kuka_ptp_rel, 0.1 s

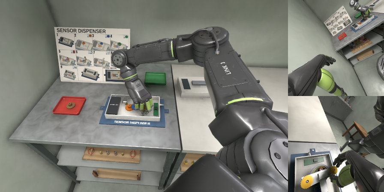R joints 99 43 -114 85 119 -102 -146, 412 -277 876, 2 2 -100, -100 -8 -2, 29, tips 16 25 124, 24 69 125, 7 69 125, -10 40 66, -21 39 59. L joints -19 69 71 122 106 -106 -8, 268 414 1076, 0 0 -100, -85 53 0, 96, tips 15 12 123, 21 -106 124, 4 -106 125, -13 -107 122, -28 -104 102. Torso joints 373. Base. Head -36 45. Camera 86 -48 1344, 57 -41 -71, -59 -81 0

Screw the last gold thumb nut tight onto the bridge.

R: PTP_REL {A1 0.76, A2 -0.82, A3 -0.81, A4 1.43, A5 -2.01, A6 -0.57, A7 -3.70}
R: GRIP(30.3)
R: SET_thumb({thumb_x 1.0, thumb_y 0.9, thumb_z 0.0})
L: PTP_REL {A1 0.04, A2 0.17, A3 0.04, A4 -0.11, A5 0.10, A6 -0.03, A7 0.07}
SET_torso({t1 -1.0})
